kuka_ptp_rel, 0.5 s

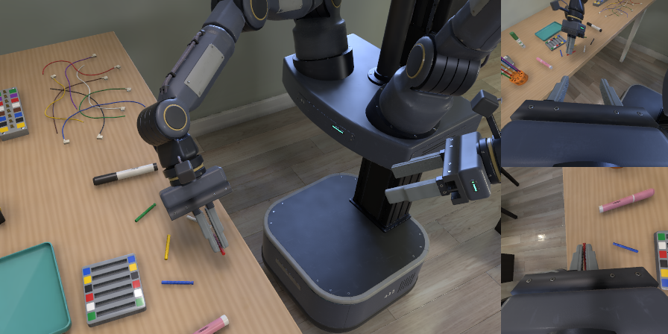R joints -26 83 3 30 19 62 119, 606 233 57, -5 64 -77, 98 -12 -17, 5. L joints 56 6 2 106 45 74 43, 376 385 205, 55 -63 -55, -81 -56 -17, 61. Torso joints 460. Camera 829 673 694, -40 -61 -68, -84 55 0

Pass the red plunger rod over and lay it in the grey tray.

R: PTP_REL {A1 8.17, A2 -4.37, A3 8.75, A4 8.52, A5 10.48, A6 -2.97, A7 0.67}
R: GRIP(5.9)
L: PTP_REL {A1 -4.50, A2 8.68, A3 2.16, A4 -4.23, A5 5.41, A6 1.85, A7 18.44}
L: GRIP(23.6)
